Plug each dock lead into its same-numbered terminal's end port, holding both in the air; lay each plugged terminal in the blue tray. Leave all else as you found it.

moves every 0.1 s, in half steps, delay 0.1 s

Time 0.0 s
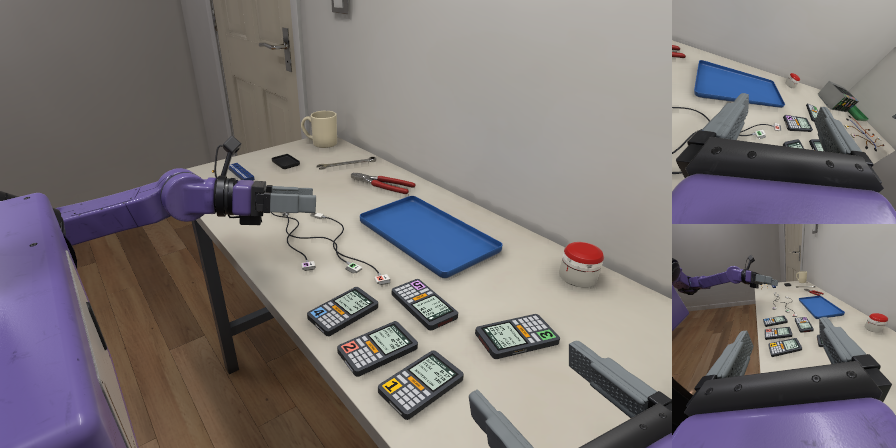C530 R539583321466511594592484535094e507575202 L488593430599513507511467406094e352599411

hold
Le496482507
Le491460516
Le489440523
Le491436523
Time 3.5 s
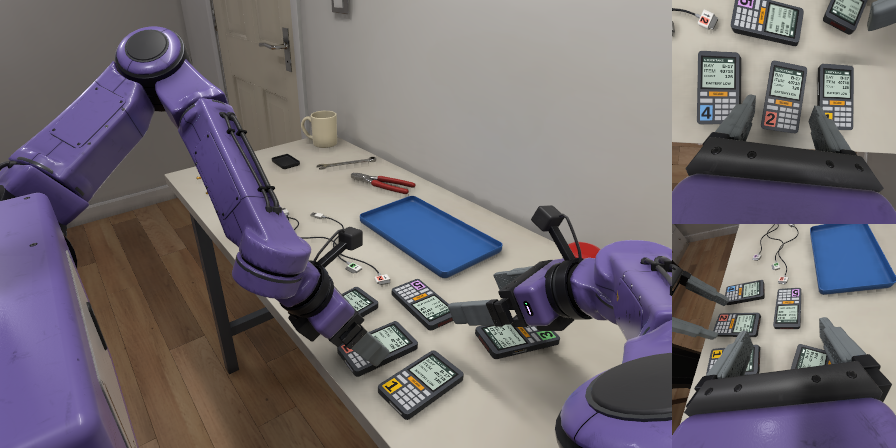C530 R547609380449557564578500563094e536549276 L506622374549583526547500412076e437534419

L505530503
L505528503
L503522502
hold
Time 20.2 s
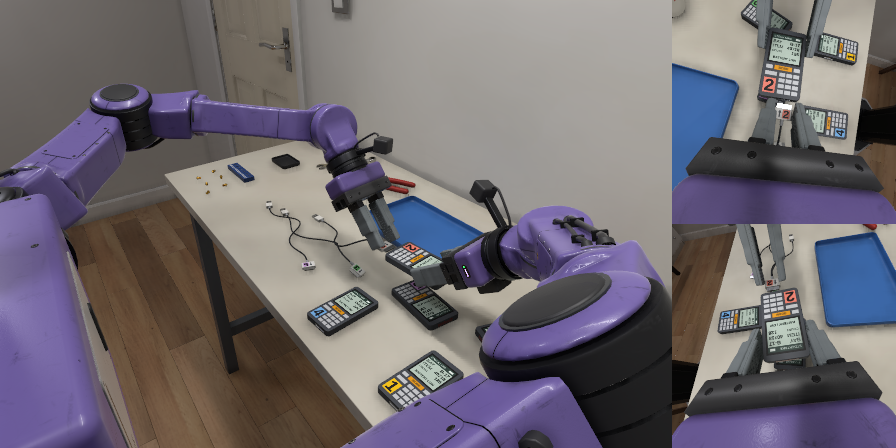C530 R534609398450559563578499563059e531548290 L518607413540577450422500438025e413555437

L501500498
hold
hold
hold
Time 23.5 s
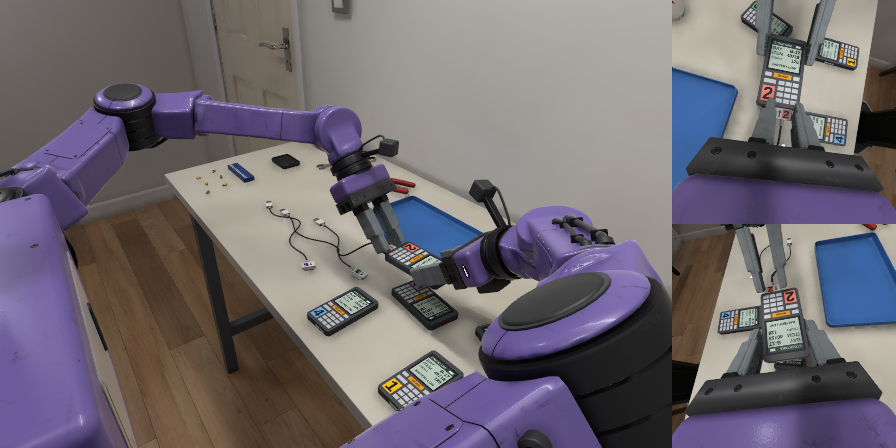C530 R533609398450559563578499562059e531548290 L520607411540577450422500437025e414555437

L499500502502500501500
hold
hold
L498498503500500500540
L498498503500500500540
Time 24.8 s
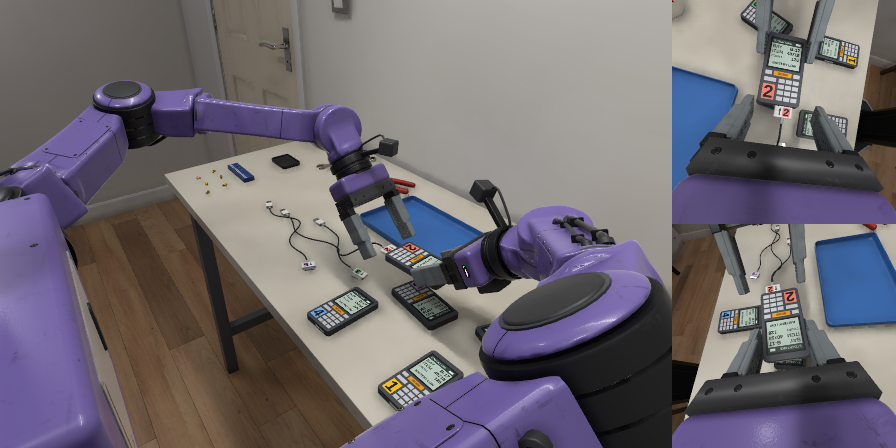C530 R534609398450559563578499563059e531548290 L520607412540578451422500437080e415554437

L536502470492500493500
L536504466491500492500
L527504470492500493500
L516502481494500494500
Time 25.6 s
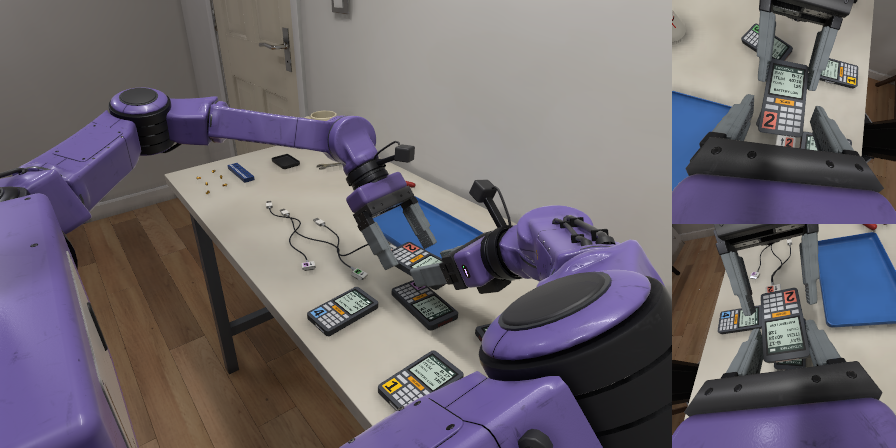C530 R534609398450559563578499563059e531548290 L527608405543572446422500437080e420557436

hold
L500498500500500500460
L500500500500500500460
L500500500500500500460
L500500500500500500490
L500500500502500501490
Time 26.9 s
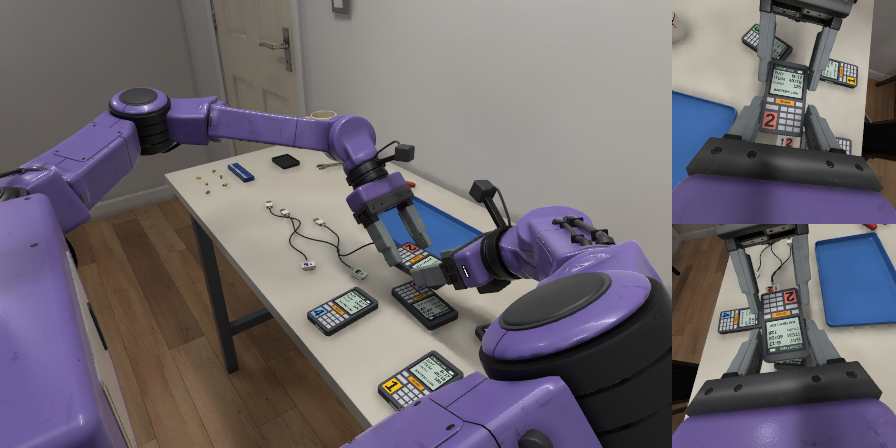C530 R533609398450559563578499563059e531548290 L527608405543572446422500437059e420557436

R500500500500500500520
hold
hold
hold
R502500497
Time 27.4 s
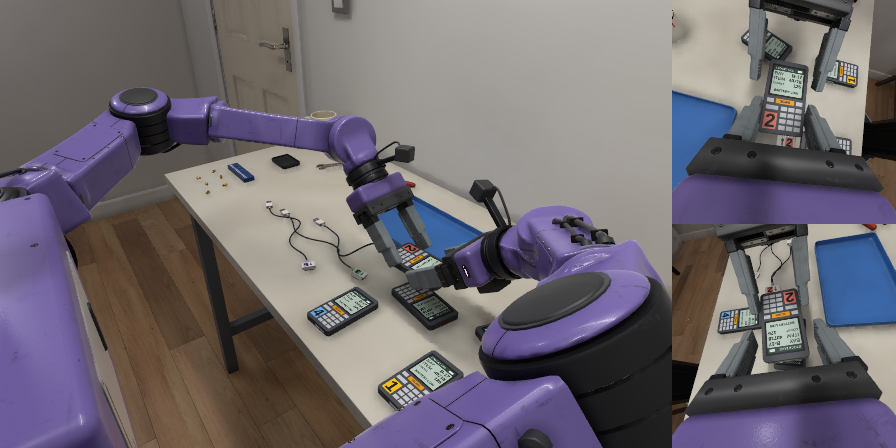C530 R534609398450559563578499563079e531548290 L527608405543572446422499437059e420557436

R506500490 L498498503
R514500480 L494498510
R523500469 L491498520500496500500
R528500463 L490500536500486500500
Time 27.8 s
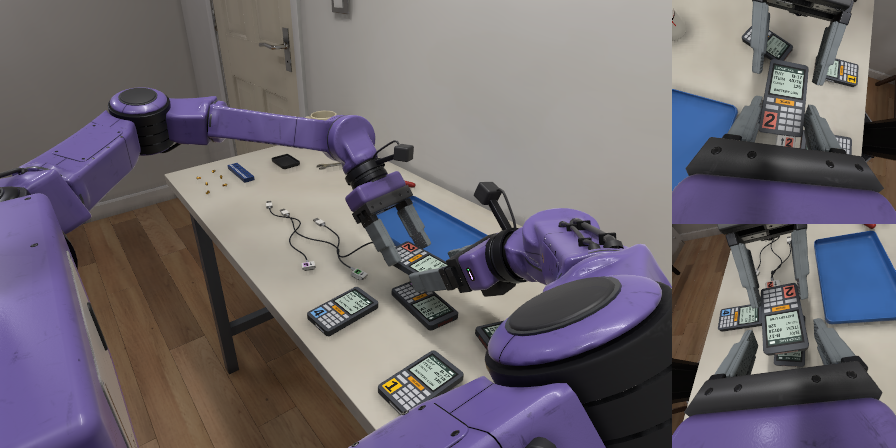C530 R535609396450559563578499563079e532548289 L527608406543572446422499437059e420557436

R529500462 L495502560500470500500
R523500469 L501504589500448500500
R516498481 L510508617501428498500
L515508636501412498500
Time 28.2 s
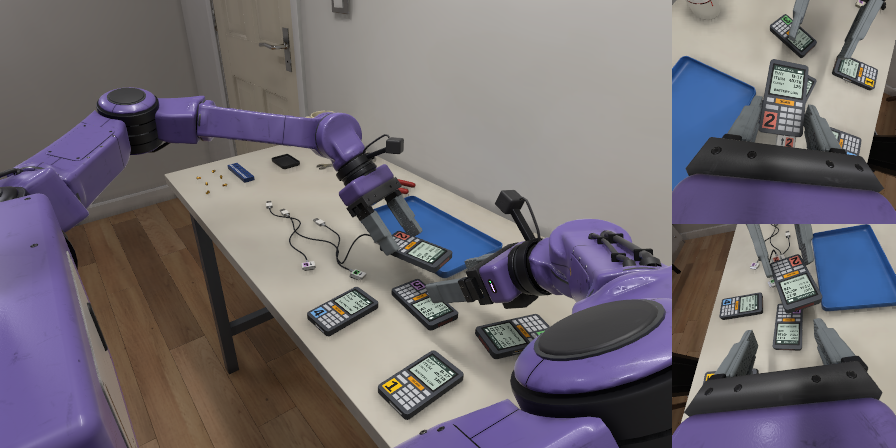C530 R540609390450559563578499563079e533548284 L526609418554572457438499421059e415557437

L518510652499402497500
L517510656499396497500e496456491
L515510657501394498500
L512510650503400499500
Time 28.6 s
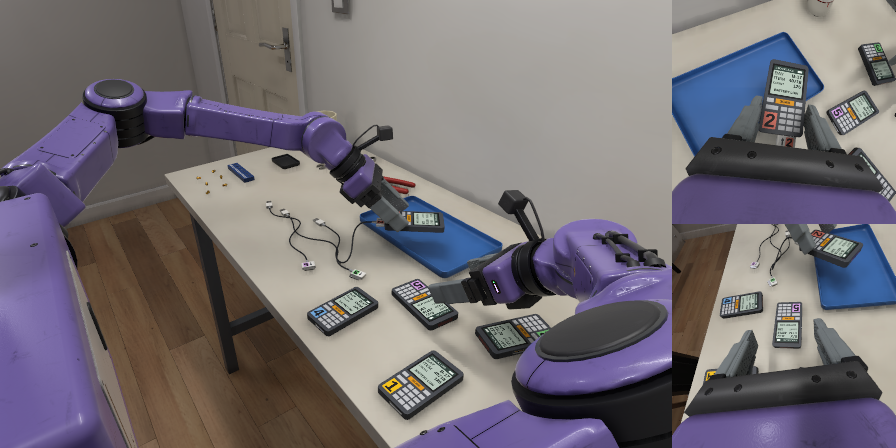C530 R540609389450559563578499563079e533548284 L529611445569572495494499400059e410553437

L508516637504410498500
L504524611504428498500
L503530578502448497500
R498500499 L502532548501468498500
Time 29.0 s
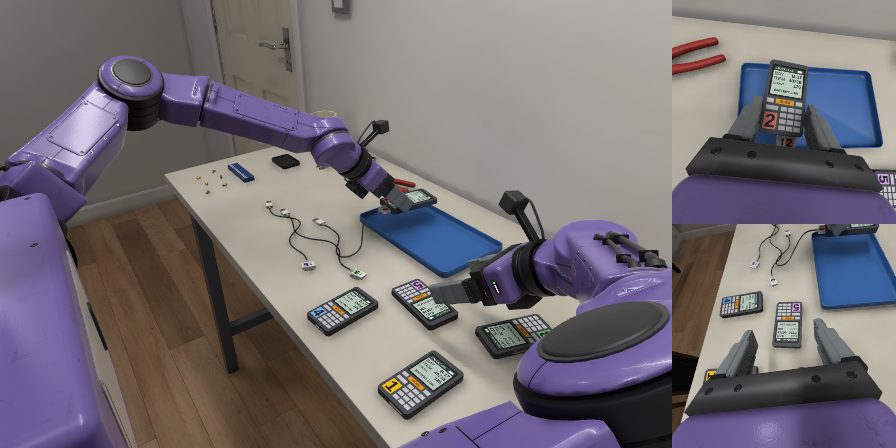C530 R541609389450559563578499563079e533548284 L531615468562572531545500411059e419545433

L501528522
L500518507
L500510500502498501500
hold
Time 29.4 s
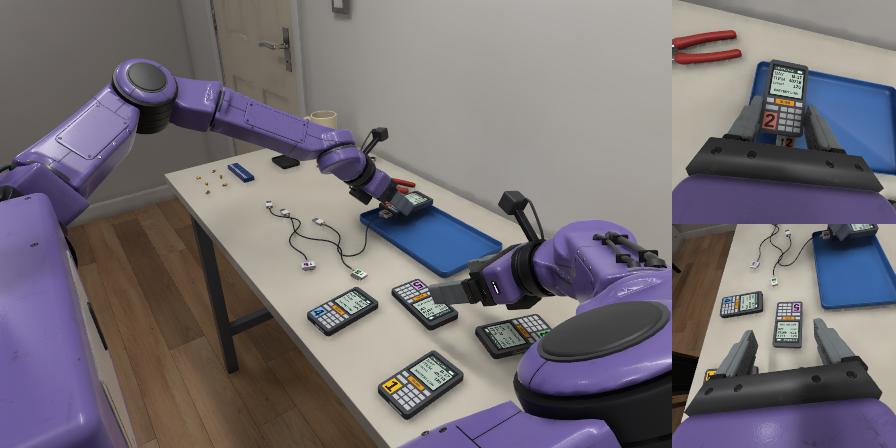C530 R540609389450559563578499563079e533548284 L531620473559571537553500415059e424546432

hold
L498498499
hold
hold
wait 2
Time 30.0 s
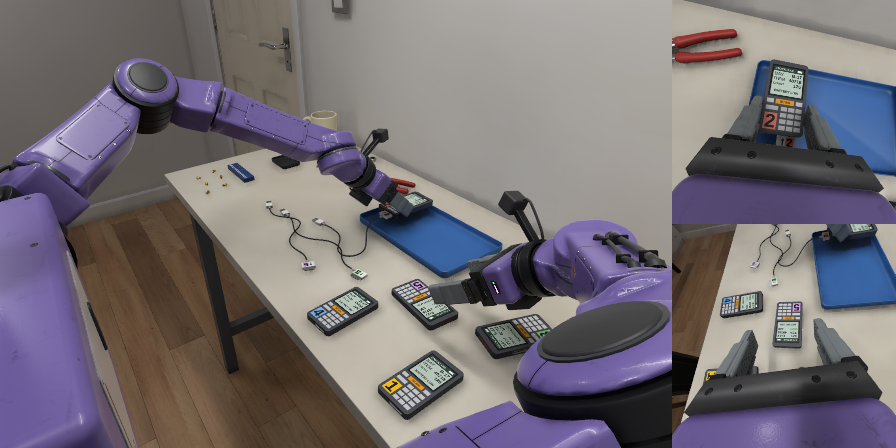C530 R540609389450559563578499563079e533548283 L531620473559572538554500416059e425546432

hold
hold
hold
L500496500
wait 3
L500502500
L500506500
L501514498
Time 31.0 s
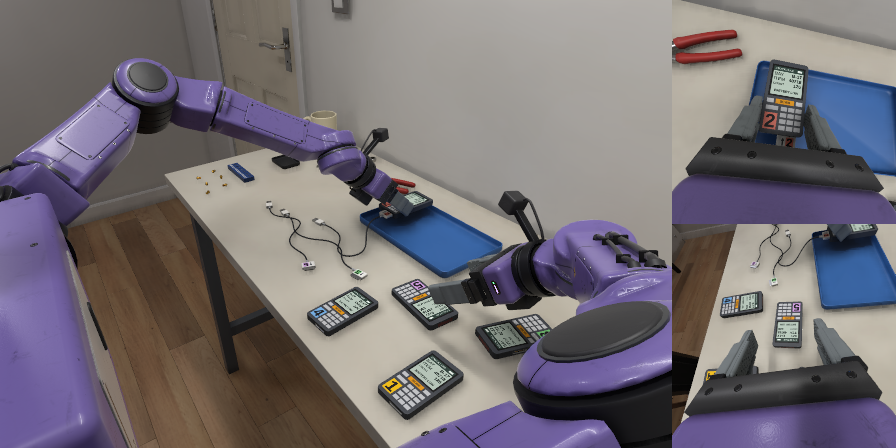C530 R540609389450559563578499563079e533548283 L531620473559572538554500416059e425546432

L501520498
L499524497
L498524499501502498500
L500520500
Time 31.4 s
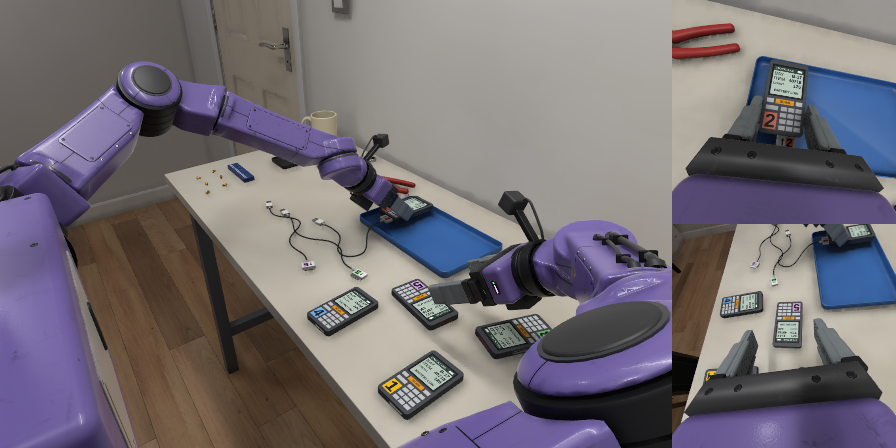C530 R540609389450559563578499563079e533548283 L531623473559572538554500416059e426547432

L500514500
hold
hold
hold
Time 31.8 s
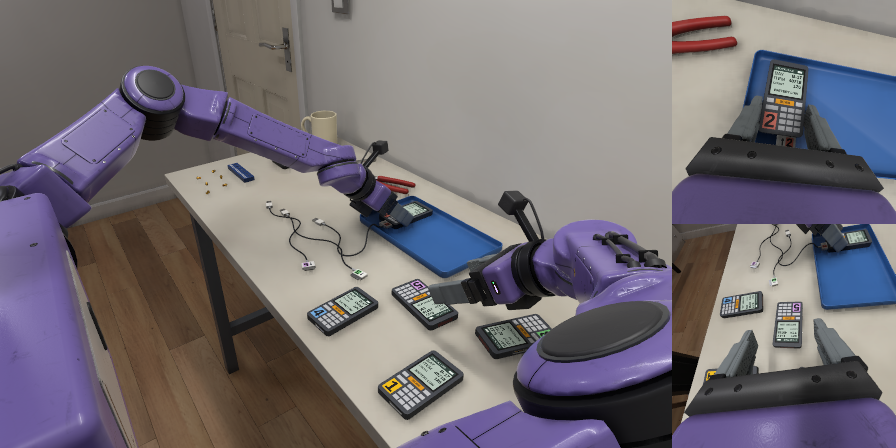C530 R540609389450559563578499563079e533548283 L531626473559571538553500415059e426549432

hold
hold
L500500500500500500510
L500500500500500500509
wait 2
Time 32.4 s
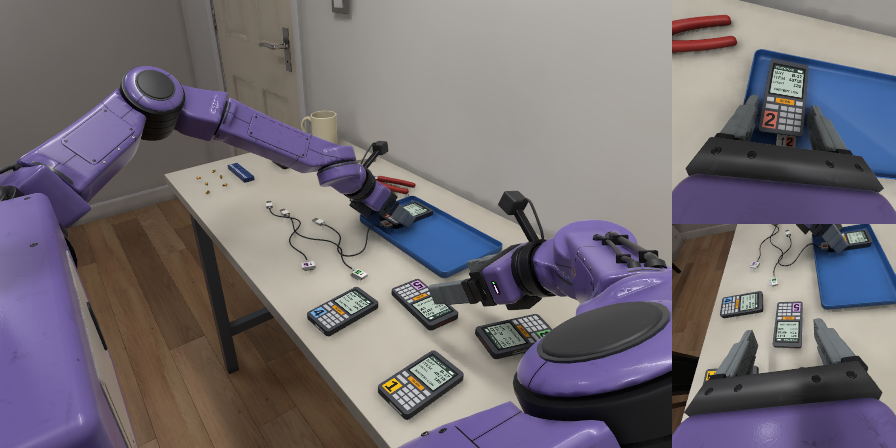C530 R540609389450559563578499563079e533548283 L531627472559571537553500415068e426549432

L500496500
L500490500
L501478498
R500500500500502500500 L500466496
R495500497503506502500 L507458483500502500500
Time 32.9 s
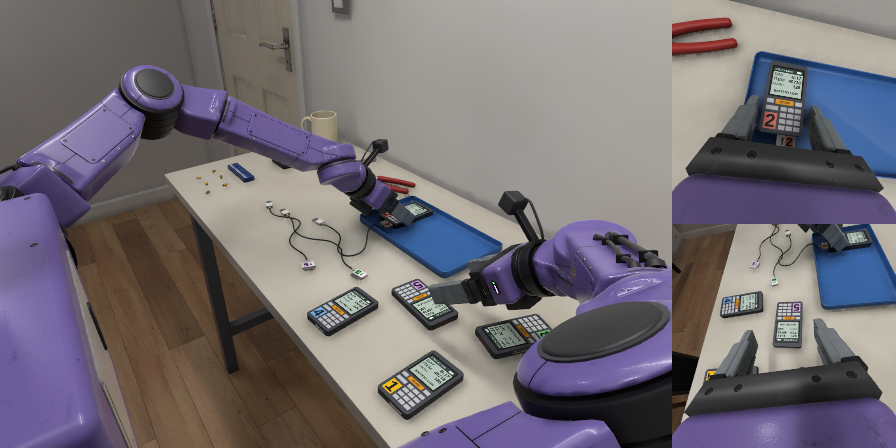C530 R540609389450559563578499563079e533548283 L531625472560571537553500415068e426548432

R491500492507512504500 L517458463
R482500487510520506500 L530464437500506500500
R475500483516530509500 L542474409500510500500
R470500480519538511500 L553484385499512502500
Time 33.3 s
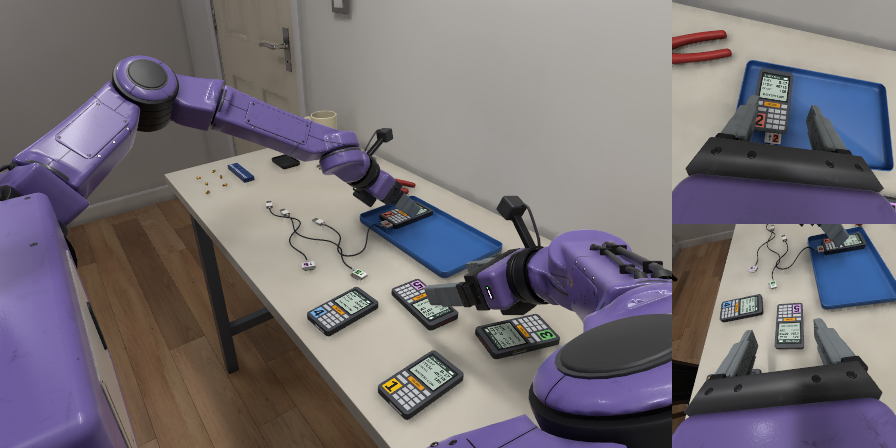C530 R539609388453556568582499557079e534547279 L534618467560571537552500415068e426544430

R466500478522542513500 L559490372499514502500
R466500475525544512500 L563494365499514502500
R464502474526546511500 L564496363500514500500
R465502473525544508500 L564496363500514500500e563488451
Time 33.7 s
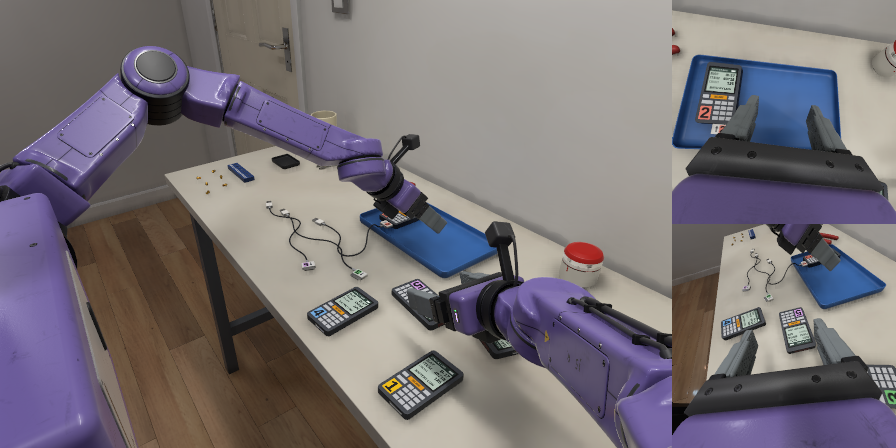C530 R533609385469542585594499535079e537550263 L544615445562572531545500411068e433541425

R466502471525544505500 L563496365500514500500e563490449
R471502471526544504500e482666415 L561496369499514502500e562496446
R474502469528546500500e468662432 L562496367499514502500e560502445
R474498469529546498500e455648450 L563496365500514500500e560508440
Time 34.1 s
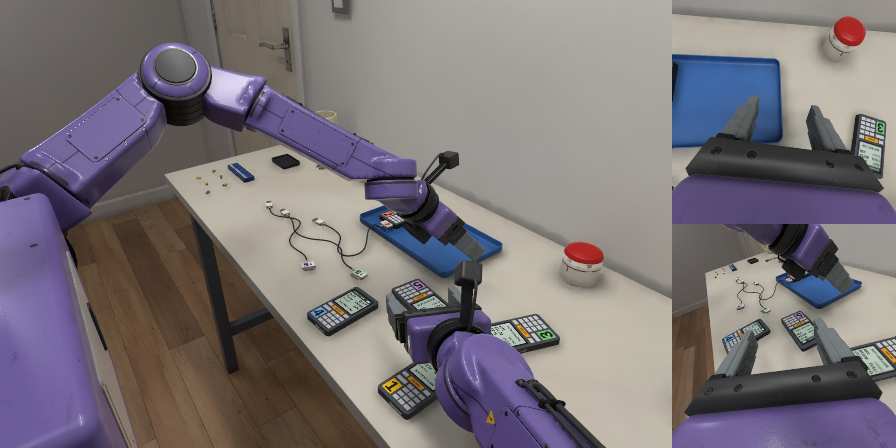C530 R526610380492528596600500508079e538573246 L555615421564572526537500407068e445539416

R473496468530548497500e450634466 L563496365500514500500e561512436
R473496470528546496500 L559500372500514500500e558518437
R474498473525540496500 L552508384500512500500e552522440
R478498478523532497500 L541518406498510499500e543526451
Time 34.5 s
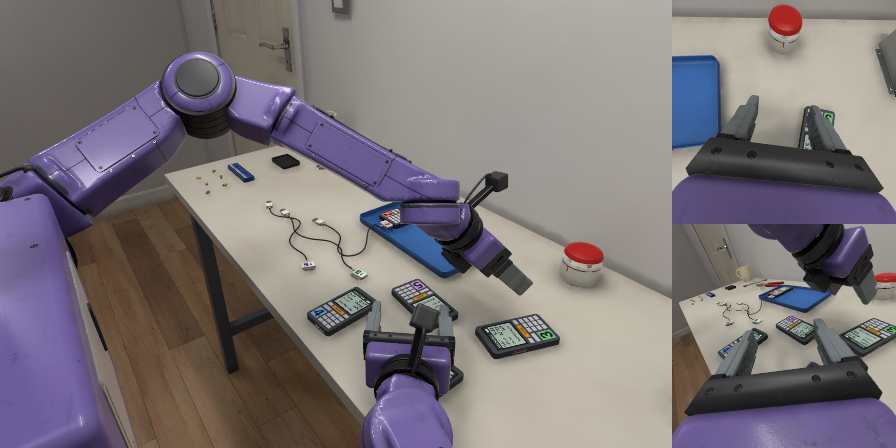C530 R522610374520511597598498480079e530597239 L567614397566573520529501404068e456541405

R483498485515522497500 L528528436498508499500e533528464
R491500492510514499500 L518530462
L507528483
R497500501 L505518496
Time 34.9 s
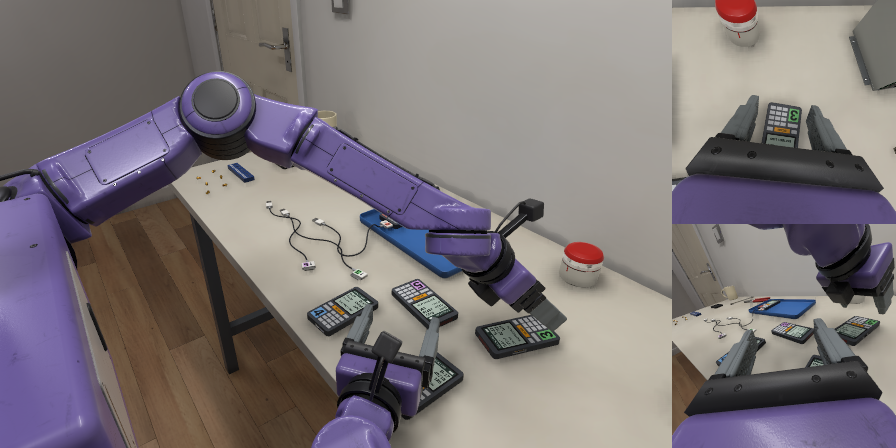C530 R519609370536501593593500464079e525606239 L573619383567573516524500403068e463546398

hold
L500504500
hold
hold
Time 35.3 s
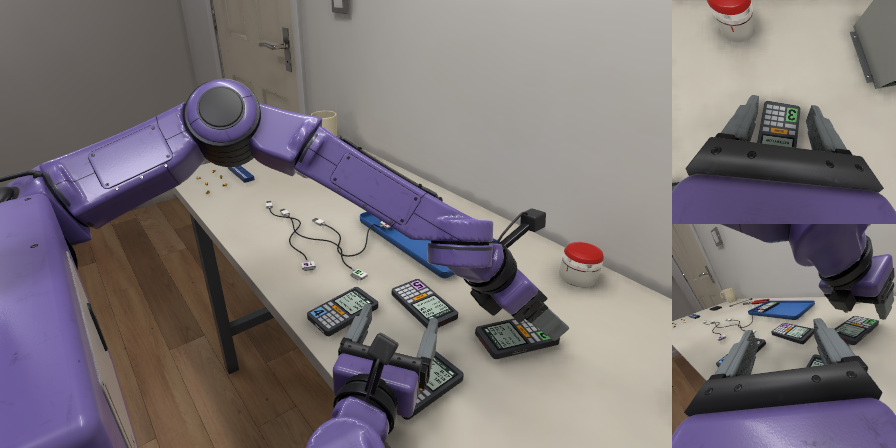C530 R518609370537500593593500463079e525607240 L573621382567572516524500403068e463547397

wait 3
L500504500500500500508
L502512501
L504522500
L506528501
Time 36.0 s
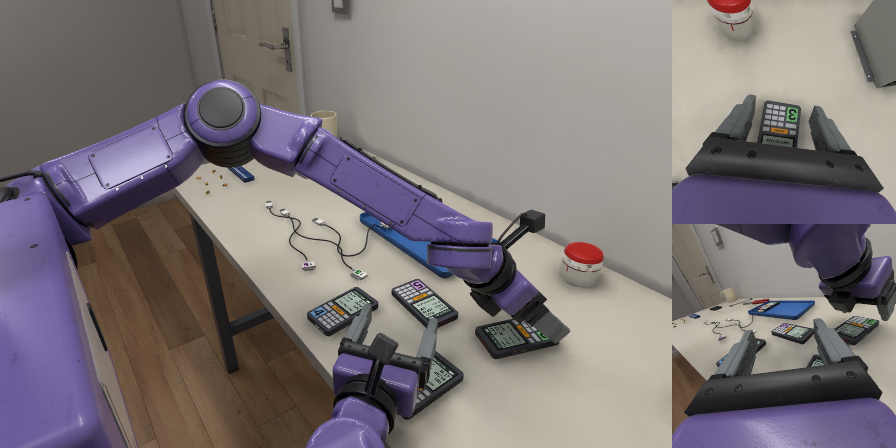C530 R518609370537500593593500463079e525607240 L573622382567573516524500403076e464548397

L506526501
L503520502
L502510501
hold
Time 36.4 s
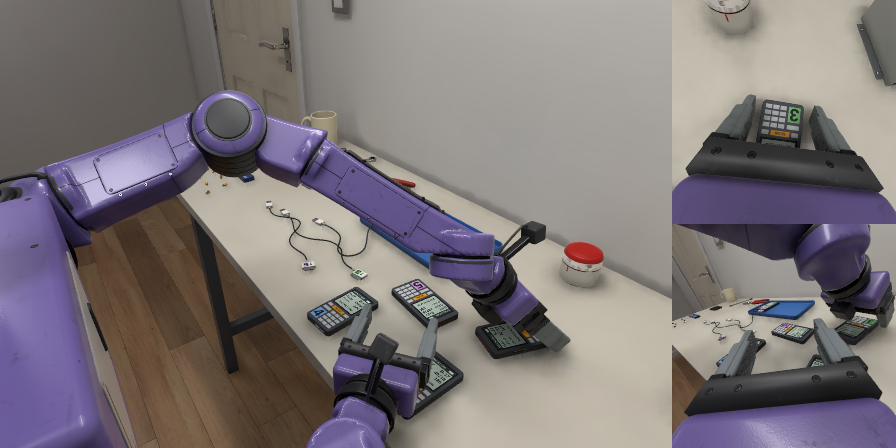C530 R518609370537500593593500463079e525607240 L575627383567573516524500403076e465551396

hold
L500500500
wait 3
L500500500500500500460
L500500500500500500460
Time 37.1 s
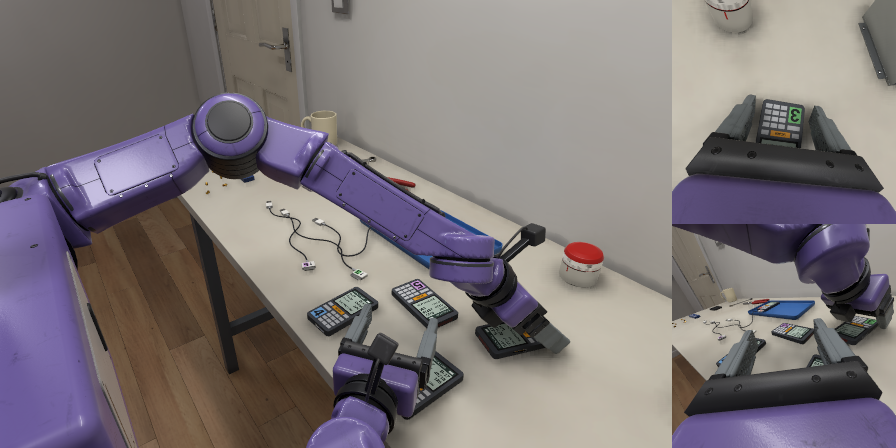C530 R518609370537500593593500463079e525607240 L575627383567572516524500403076e465551396

L500500500500500500460
L500500500500500500490
L500496500500500500490
L500490500500500500490
R500500500 L499478502
L496466502500498500500
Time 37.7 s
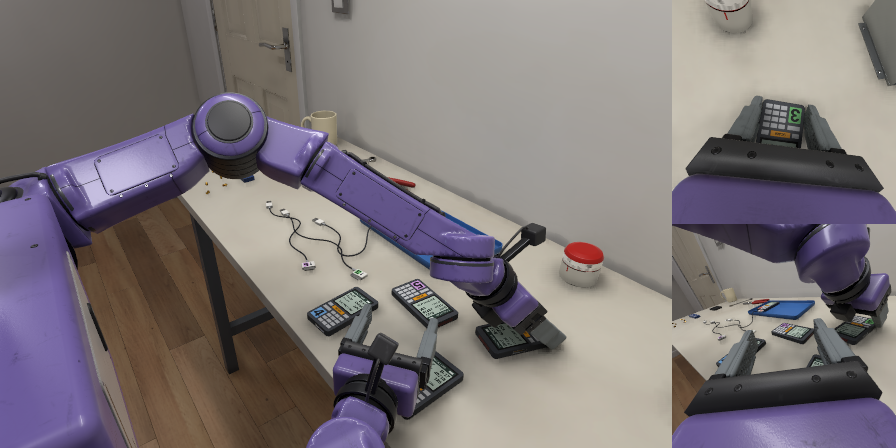C530 R518609370537500593593500463079e525607240 L575627383567572516524500403059e465551396

R500500504 L485454514500490500500
R504500509 L468448530500478500500
R506500517 L446450552499460502500
R509500524 L424456574499442502500
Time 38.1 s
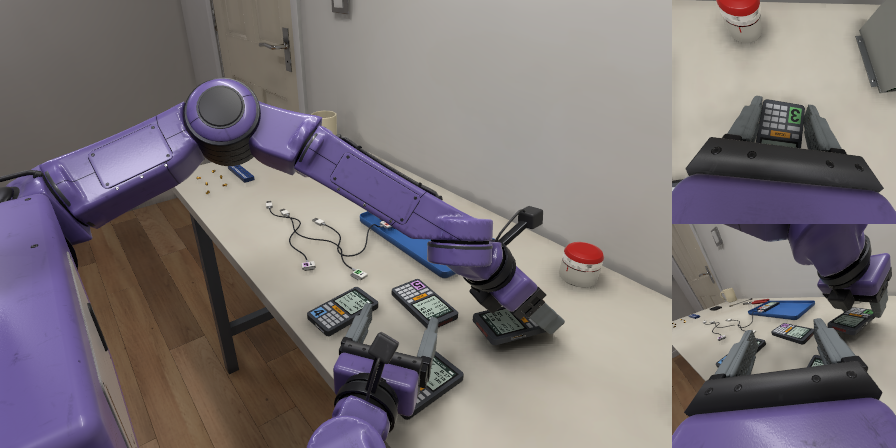C530 R519609371537500593593500463079e525607240 L572620385566572520529500404059e463546397

R510500531 L404460592501428503500e465428496
R513500533 L389464602502418501500e465432493
R514500536 L387468603502418501500e467442492
R516500540 L390472593502422501500e471456494
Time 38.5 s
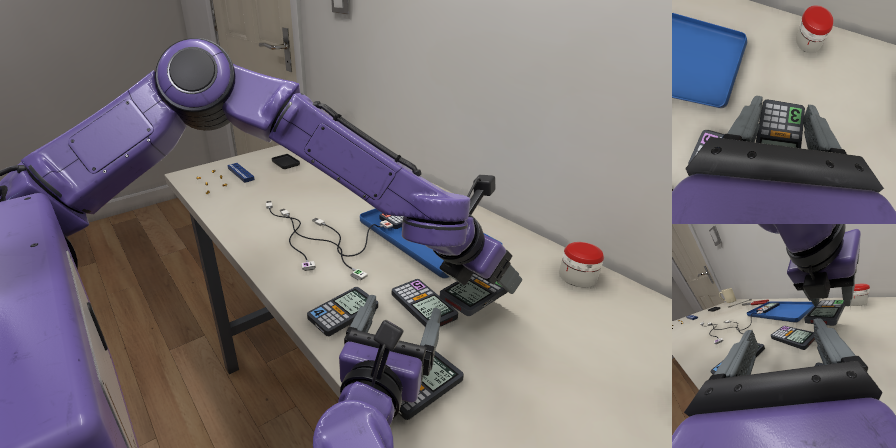C530 R520609376537500593593500463079e526608245 L557612400553573544564499423059e456533398

R518500545 L405478572501434503500e476466493
R521500552 L423482545501448503500
R523498553 L446488517499466502500
R521498552 L465494496500482500500
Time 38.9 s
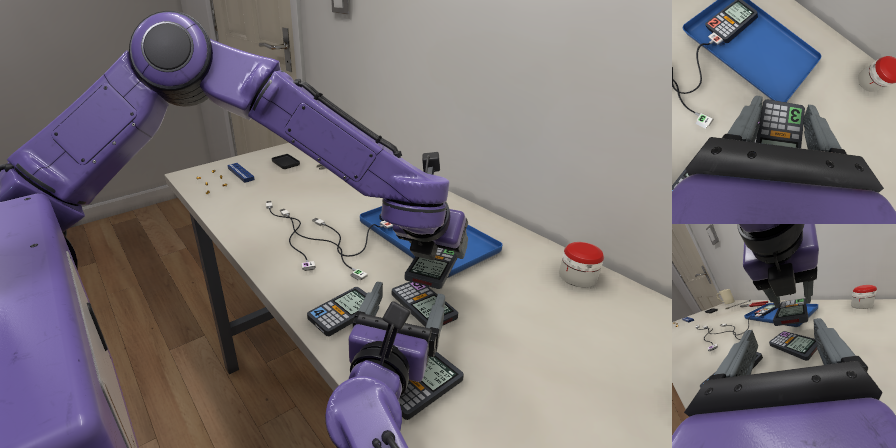C530 R524609384537500593593500463079e527609252 L539608413531573561590500456059e452526397

R517500542 L482498487
R511500532 L490500485
R508500518 L495500488
hold
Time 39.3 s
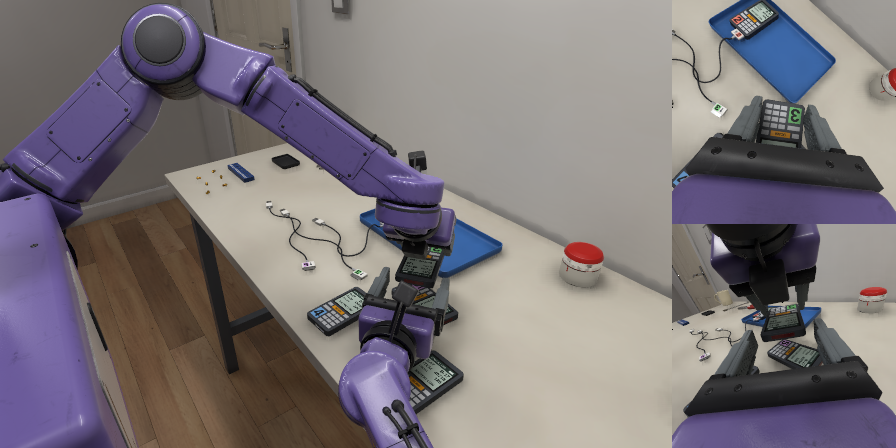C530 R527609393537500593593500463079e528609260 L535607412526573564593500463059e451525396

hold
hold
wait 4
R499500502501500498460
R499500502501500498460
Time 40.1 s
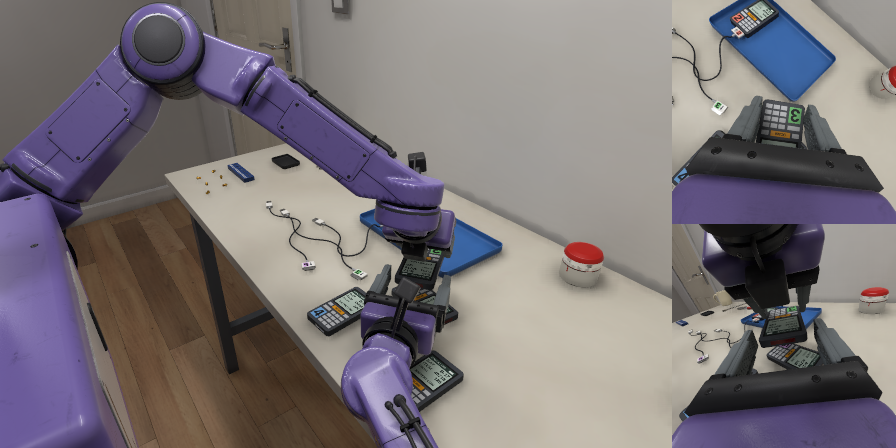C530 R528609394537500593593500463079e528609261 L535607411526573564593500463059e451525396

R498500499500500500460
R498500499500500500490
R500500500500500500490
R500500500500500500490
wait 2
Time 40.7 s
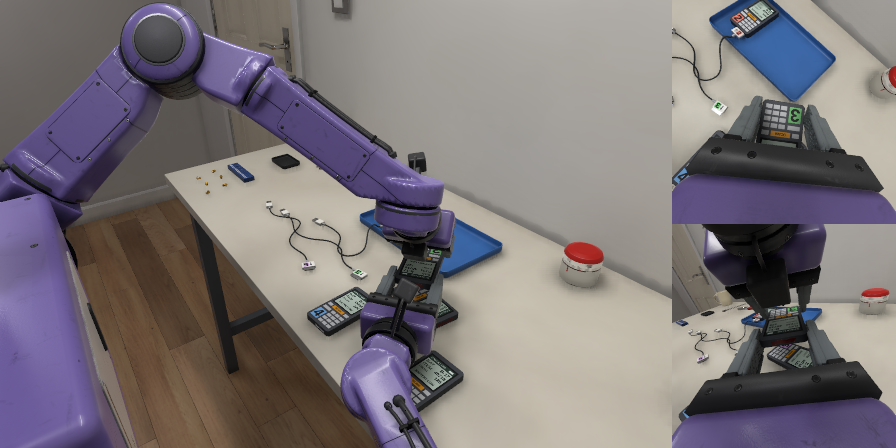C530 R528609394537500593593500463059e528609261 L535607411526573564593500463059e451525396

hold
hold
L500498500500500500517
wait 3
L499498502
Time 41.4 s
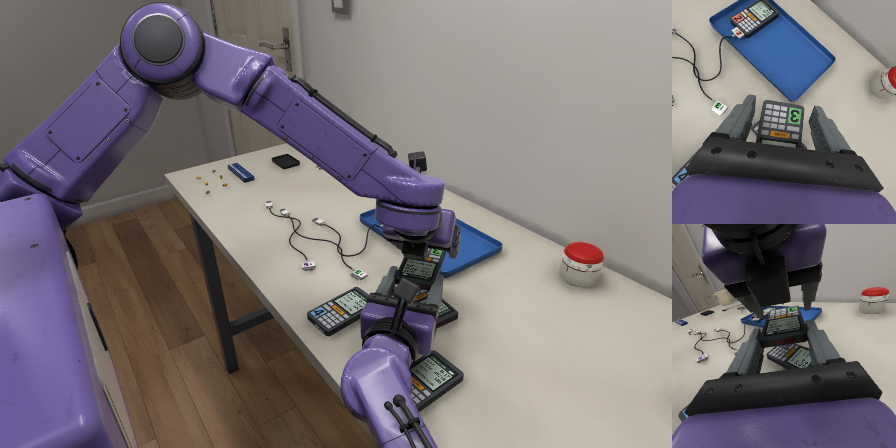C530 R528610394537500593593500463059e528609261 L535607411526573564593500463076e451524396

L501494505
L503484511
L503472518
L495466525499506502500
L479464532496512502500
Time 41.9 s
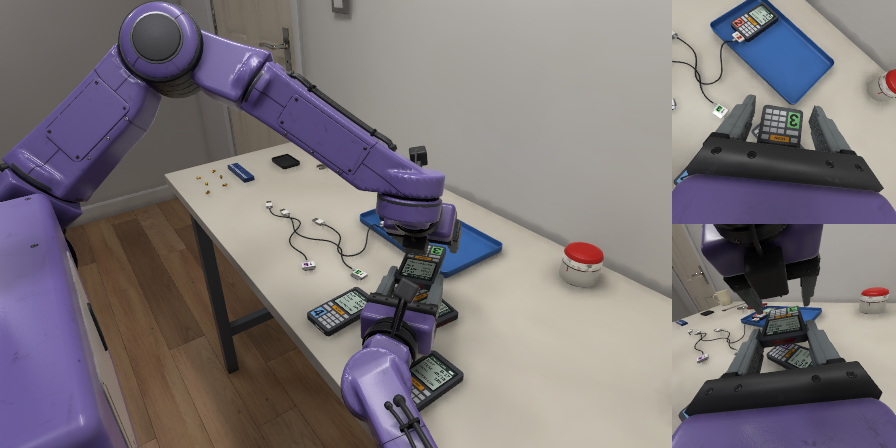C530 R528610394537500593593500463059e528609261 L535605413526573564593500463076e450524396

L453470537493522505500
L423478541490532506500
L402494537487540506500
L393510532486544508500
